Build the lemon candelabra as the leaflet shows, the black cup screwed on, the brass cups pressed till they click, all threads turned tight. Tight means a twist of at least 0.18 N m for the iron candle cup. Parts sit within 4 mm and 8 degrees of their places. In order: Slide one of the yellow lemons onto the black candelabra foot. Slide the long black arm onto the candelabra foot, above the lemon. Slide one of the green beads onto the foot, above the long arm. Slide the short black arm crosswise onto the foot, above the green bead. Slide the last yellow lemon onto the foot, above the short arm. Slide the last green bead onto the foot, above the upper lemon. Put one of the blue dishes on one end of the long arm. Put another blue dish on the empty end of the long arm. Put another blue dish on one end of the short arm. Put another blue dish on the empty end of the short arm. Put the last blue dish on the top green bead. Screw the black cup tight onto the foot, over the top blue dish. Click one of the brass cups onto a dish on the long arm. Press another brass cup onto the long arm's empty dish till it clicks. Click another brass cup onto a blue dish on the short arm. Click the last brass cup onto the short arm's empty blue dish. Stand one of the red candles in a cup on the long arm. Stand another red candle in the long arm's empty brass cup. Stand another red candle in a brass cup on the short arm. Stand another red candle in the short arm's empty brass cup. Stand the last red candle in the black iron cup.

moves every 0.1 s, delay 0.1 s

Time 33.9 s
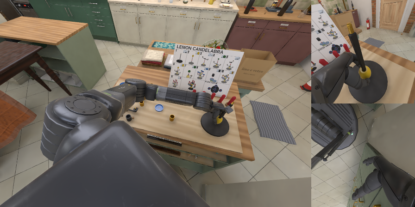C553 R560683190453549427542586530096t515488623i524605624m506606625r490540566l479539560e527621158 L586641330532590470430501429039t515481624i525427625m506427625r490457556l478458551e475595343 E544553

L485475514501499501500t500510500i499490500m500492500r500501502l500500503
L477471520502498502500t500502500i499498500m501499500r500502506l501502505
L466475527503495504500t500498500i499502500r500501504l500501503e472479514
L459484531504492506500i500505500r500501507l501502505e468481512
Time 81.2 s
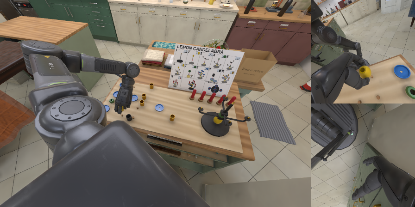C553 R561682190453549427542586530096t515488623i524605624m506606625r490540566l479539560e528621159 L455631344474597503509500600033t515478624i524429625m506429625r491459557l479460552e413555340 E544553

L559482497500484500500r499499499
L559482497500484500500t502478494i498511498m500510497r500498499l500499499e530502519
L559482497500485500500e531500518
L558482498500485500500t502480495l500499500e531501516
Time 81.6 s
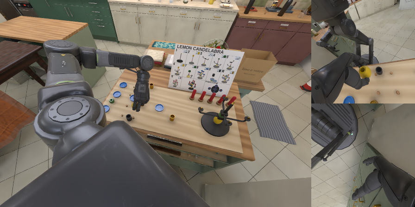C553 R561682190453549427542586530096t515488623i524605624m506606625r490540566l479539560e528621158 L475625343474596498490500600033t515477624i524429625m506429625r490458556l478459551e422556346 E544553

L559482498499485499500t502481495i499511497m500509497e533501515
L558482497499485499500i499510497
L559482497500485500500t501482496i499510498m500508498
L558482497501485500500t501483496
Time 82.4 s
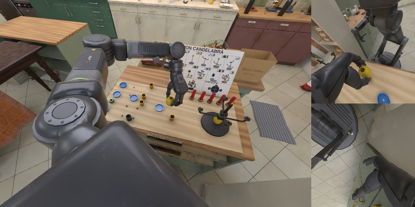C553 R560682190453549427542586530096t515488623i524605624m506606625r490540566l479539560e528621158 L524610340477596486448500586034t515478624i524429626m506429625r490457556l478458551e453556356 E544553

L558482497500485500500t502484496
L558483497500485500500m500507498
L558482497501485499500
L558482497501485499500
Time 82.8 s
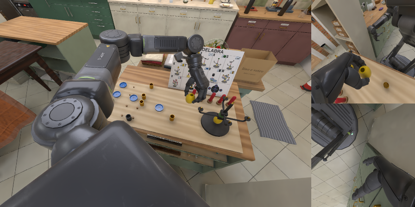C553 R560682190453549427542586530096t515488623i524605624m506606625r490540566l479539560e528621158 L544604338480596482434500575034t515478624i523429626m506429625r490457556l478458551e465554357 E544553

L557482498501485499500t502482496m500508497
L557482497500485500500e540490492
L557482497500485500500e543487490
L555483497501488499500e543488487
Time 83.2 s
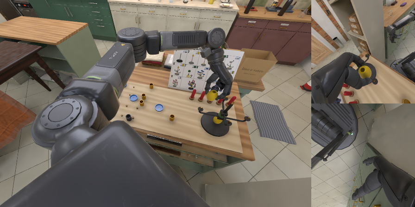C553 R560683190453549427542586530096t515488623i524605624m506606625r490540566l479539560e527621158 L570597337484596478418500558034t515478624i523429626m506429625r490457556l478458551e485550354 E544553

L549486498501492499500e542492485
L539486498501496499500
L526492499500498500500
L515496500
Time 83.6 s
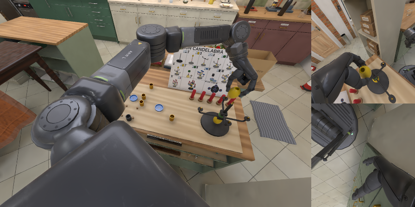C553 R560683190453549427542586530096t515488623i524605624m506606625r490540566l479539560e527621158 L586592336487596477413500549034t515478624i523429626m506429625r490457556l478458551e497547349 E544553

L506500501
L501501500
hold
hold
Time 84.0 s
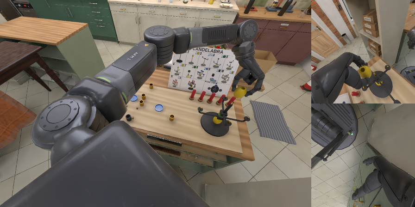C553 R560683190453549427542586530096t515488623i524605624m506606625r490540566l479539560e527621158 L591591336487596477413500549034t515478624i523429626m506429625r490457556l478458551e502547347 E544553

hold
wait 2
L499500501
L498500501
hold
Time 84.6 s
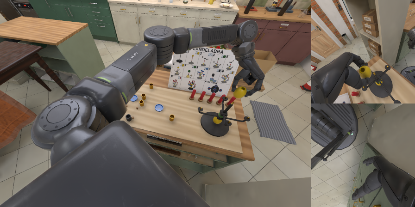C553 R560683190453549427542586530096t515488623i524605624m506606625r490540566l479539560e527621158 L590592336487596477413500549034t515478624i523429626m506429625r490457556l478458551e501548347 E544553

L498499500
hold
hold
L496500493501500499500
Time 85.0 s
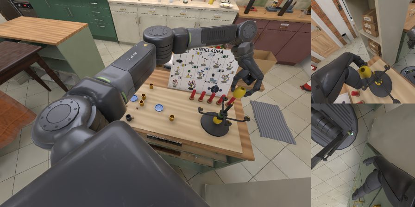C553 R560683190453549427542586530096t515488623i524605624m506606625r490540566l479539560e527621158 L590592336487596477413500549034t515478624i523429626m506429625r490457556l478458551e501548347 E544553

L492501486
L490502485502500499500
L492503488501500499500
L495505493
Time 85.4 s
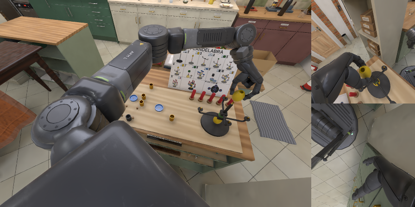C553 R560683190453549427542586530096t515488623i524605624m506606625r490540566l479539560e527621158 L587593331488597479413500549034t515478624i523429626m506429625r490457556l478458551e496548349 E544553

L498507498
L500510500
L501511500e499502500
L500512500
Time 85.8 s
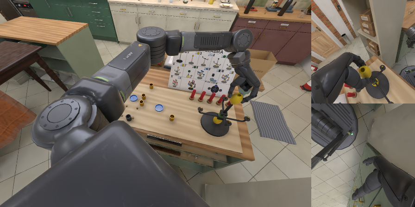C553 R560683190453549427542586530096t515488623i524605624m506606625r490540566l479539560e527621158 L587596330488597479413500549034t515478624i523429626m506429625r490457556l478458551e496549350 E544553

L500511500
L499506500
L500502500
hold
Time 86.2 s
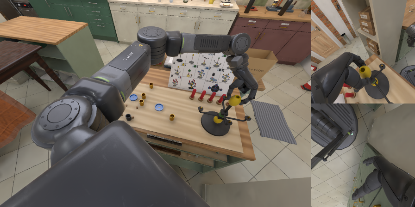C553 R560681190453549427542586530096t515488623i524605624m506606625r490540566l479539560e527621158 L587599330489597479413500549034t515478624i523429626m506429625r490457556l478458551e496549350 E544553

Lt501481496i499510498
hold
L500502500
L500508500
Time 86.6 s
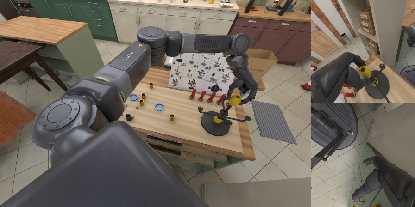C553 R560681190453549427542586530096t515488623i524605624m506606625r490540566l479539560e527621158 L587599330489597479413500549034t515478624i523429626m506429625r490457556l478458551e496549350 E544553

L499517500t501483496m500508498
L499524501
L499528501
L500527500t501484496i499509498m500507498
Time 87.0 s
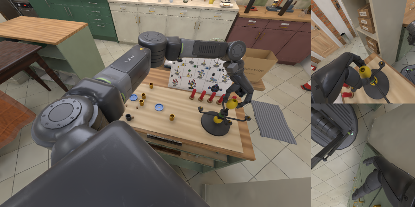C553 R560681190453549427542586530096t515488623i524605624m506606625r490540566l479539560e527621158 L587607330488597479413500549034t515478624i523429626m506429625r490457556l478458551e496554350 E544553

L500522500t501485496
L500515500i499508498
L500508500t501492499i500504499m500504499e500502499
L500504500t500500501i500499500m500501500e499498500
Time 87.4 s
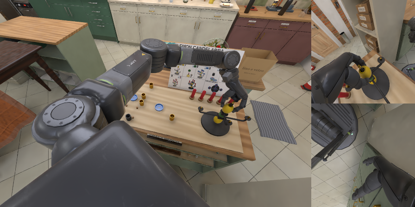C553 R560681190453549427542586530096t515488623i524605624m506606625r490540566l479539560e527621158 L587615330488597479413500549034t514478624i524429625m506429625r490457556l478458551e496559349 E544553

L500500501t500501500m500499500
L499498501t500501500i500498500m500498500
L500491501t500501499i500498500m500497500
L500483502t500502500i500497500m500497500
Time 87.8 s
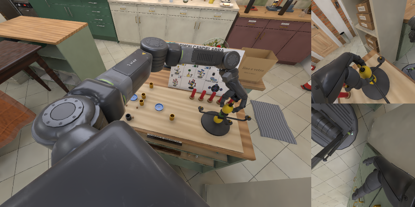C553 R560681190453549427542586530096t515488623i524605624m506606625r490540566l479539560e527621158 L587613330488597479413500549038t514480624i524426626m506427625r490457556l478458551e496557349 E544553

L500470503t500508500i500492500m500492500r500502503l501502502
L499457505501500499500t500508500i500492500m500492500r500503504l500501503
L493450508t501502500i500499500m500499500r500502506l501502506e492474504
L482449510501501499500l500500504e482472506
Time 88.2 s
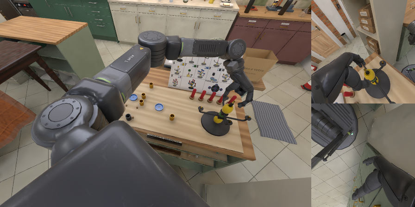C553 R560681190453549427542586530096t515488623i524605624m506606625r490540566l479539560e527621158 L587601332489597480413501549052t514487624i524419626m506419626r490459559l478459553e496552350 E544553

L468460513501502499500r500500502
L454480515502503500500r500500502l500500502
L445498515502503500500r500500502
L443511514502503499500e446506511
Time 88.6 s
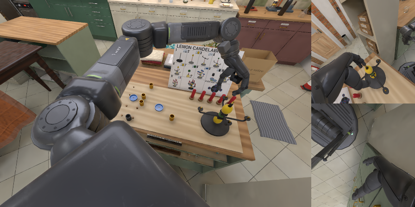C553 R560682190453549427542586530096t515488623i524605624m506606625r490540566l479539560e527621158 L570590338490598483414500552047t515484624i524423626m506423626r490460563l478460558e479546355 E544553

L443518513501503499500r500500502l500500501e446508506
L444521513501503499500r500500502e446508503
L457517509501502499500
L477508505501501500500l501501501
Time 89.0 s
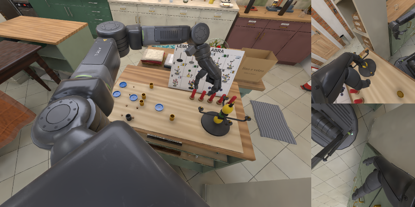C553 R560681190453549427542586530096t515488623i524605624m506606625r490540566l479539560e528621158 L549597343492599485416501554046t515484624i524423626m506423626r490460566l478460559e458548357 E544553

L495502501
hold
hold
hold
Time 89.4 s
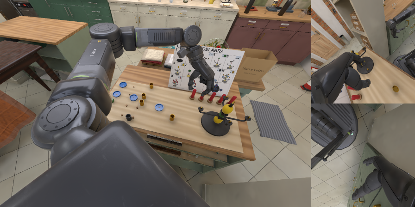C553 R560681190453549427542586530096t515488623i524605624m506606625r490540566l479539560e527621158 L547597343491599485416501555046t515484624i524423626m506423626r490460566l479461559e457549357 E544553

hold
hold
hold
L502499500
hold
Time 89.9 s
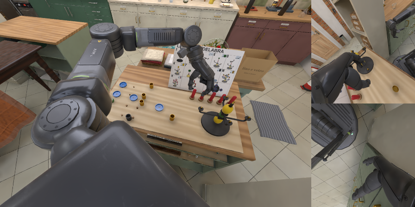C553 R560681190453549427542586530096t515488623i524605624m506606625r490540566l479539560e528621158 L547597343491599485416500555046t515484624i524423626m506423626r490460566l479461559e457549357 E544553

hold
hold
L479508505501501499500
L457516510502502499500
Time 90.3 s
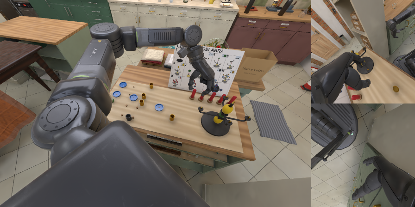C553 R560681190453549427542586530096t515488623i524605624m506606625r490540566l479539560e527621158 L547597343491599486416501555046t515484624i524423626m506423626r490460566l479461559e455549357 E544553

L443521513502503499500
L443521512502503499500
L444521512502503499500
L446521512502503499500
